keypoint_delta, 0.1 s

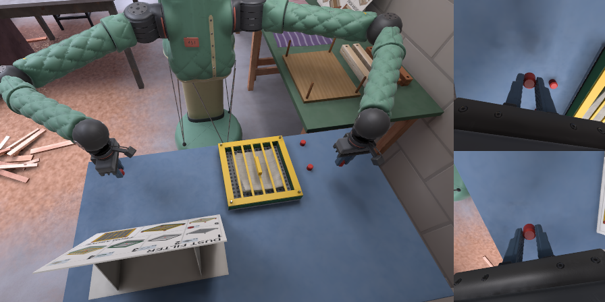R -370 729 398, 0 100 0, 15 0 -99, 21. L 416 730 441, 0 100 0, -99 0 -16, 21. Base. Camera 833, 0 83 55, 100 0 0

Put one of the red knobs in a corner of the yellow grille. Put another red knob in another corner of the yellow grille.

R555501488504500479498500520 L457500473520500502479500496 B500500500
